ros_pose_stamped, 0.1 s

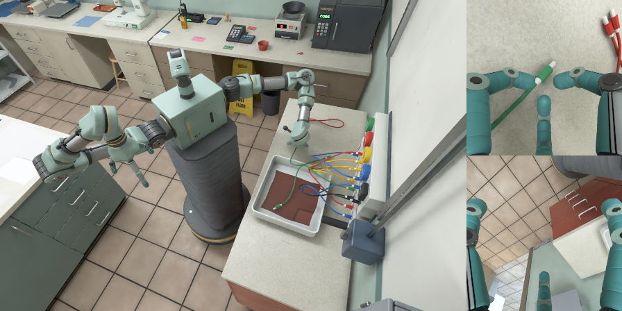R 218 -344 441, 0 0 -100, 57 82 0, 142, tips 0 -82 147, 71 41 147, -71 41 147. L 313 458 34, -35 46 -82, -49 66 58, 26, tips 0 21 133, 18 -11 132, -18 -11 132. Base. Camera 852 -349 1132, -51 33 -79, 63 77 -8
right_pose: {position: {x: 0.2176, y: -0.3444, z: 0.4407}, orientation: {x: 0.300, y: 0.954, z: 0.001, w: 0.000}}
right_gripper: {position: 0.1421}
right_thumb: {thumb_x: 0.0000, thumb_y: -0.0818, thumb_z: 0.1467}
right_index: {index_x: 0.0707, index_y: 0.0408, index_z: 0.1467}
right_middle: {middle_x: -0.0707, middle_y: 0.0408, middle_z: 0.1467}
left_pose: {position: {x: 0.3129, y: 0.4575, z: 0.0336}, orientation: {x: 0.299, y: -0.905, z: -0.287, w: 0.096}}
left_gripper: {position: 0.0256}
left_thumb: {thumb_x: 0.0000, thumb_y: 0.0208, thumb_z: 0.1326}
left_index: {index_x: 0.0180, index_y: -0.0107, index_z: 0.1325}
left_middle: {middle_x: -0.0179, middle_y: -0.0106, middle_z: 0.1323}
base: {forward: 0.0000, left: 0.0000, turn_left: 0.000}

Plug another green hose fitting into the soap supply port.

right_pose: {position: {x: 0.2178, y: -0.3444, z: 0.4406}, orientation: {x: 0.300, y: 0.954, z: 0.001, w: 0.001}}
left_pose: {position: {x: 0.3137, y: 0.4577, z: 0.0264}, orientation: {x: 0.296, y: -0.907, z: -0.285, w: 0.092}}
left_gripper: {position: 0.0254}
left_thumb: {thumb_x: 0.0000, thumb_y: 0.0206, thumb_z: 0.1326}
left_index: {index_x: 0.0186, index_y: -0.0109, index_z: 0.1324}
left_middle: {middle_x: -0.0185, middle_y: -0.0109, middle_z: 0.1324}
base: {forward: 0.0002, left: 0.0001, turn_left: 0.000}
